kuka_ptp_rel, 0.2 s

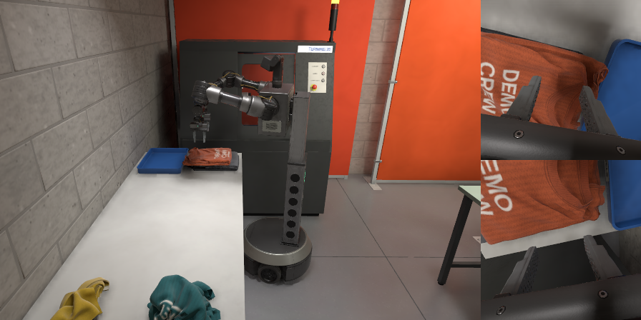R joints 105 4 -115 75 -70 20 -122, 586 -72 220, 0 1 -100, 97 24 0, 59. L joints 109 18 -118 101 -66 13 95, 527 158 218, 0 1 -100, 97 25 0, 51. Torso joints 797. Base. Camera -230 2066 934, 22 -89 -39, -97 -25 1

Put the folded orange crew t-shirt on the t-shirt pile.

R: PTP_REL {A1 -1.51, A2 -1.03, A3 -1.07, A4 -2.62, A5 1.16, A6 -0.63, A7 -1.14}
R: GRIP(42.8)
L: PTP_REL {A1 -1.82, A2 -1.02, A3 -0.79, A4 -3.22, A5 0.74, A6 -0.49, A7 -1.92}
L: GRIP(37.5)
